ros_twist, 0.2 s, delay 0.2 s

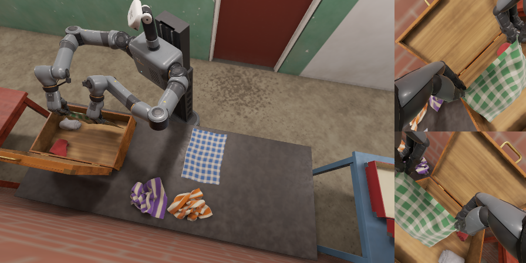R 601 -190 1064, 0 1 -100, 80 60 1, 0, tips 17 39 123, 24 51 125, 6 50 125, -13 47 121. L 516 -16 1065, 0 0 -100, -96 -29 0, 0, tips 14 -40 124, 24 -52 125, 6 -51 125, -13 -48 121. Base. Camera 565 682 1999, -32 -22 -92, -62 79 3

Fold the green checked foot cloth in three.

right_twist: {linear: {x: 0.052, y: 0.048, z: 0.142}, angular: {x: 0.00, y: 0.01, z: -0.16}}
right_gripper: {position: 0.000}
right_thumb: {thumb_x: 0.000, thumb_y: 0.000, thumb_z: 0.000}
right_index: {index_x: 0.000, index_y: 0.000, index_z: 0.000}
right_middle: {middle_x: 0.000, middle_y: 0.000, middle_z: 0.000}
right_ring: {ring_x: 0.000, ring_y: 0.000, ring_z: 0.000}
left_twist: {linear: {x: 0.082, y: 0.060, z: 0.142}, angular: {x: 0.00, y: 0.00, z: -0.14}}
left_gripper: {position: 0.000}
left_thumb: {thumb_x: 0.000, thumb_y: 0.000, thumb_z: 0.000}
left_index: {index_x: 0.000, index_y: 0.000, index_z: 0.000}
left_middle: {middle_x: 0.000, middle_y: 0.000, middle_z: 0.000}
left_ring: {ring_x: 0.000, ring_y: 0.000, ring_z: 0.000}
cmd_vel: {linear: {x: 0.000, y: 0.000}, angular: {z: 0.00}}
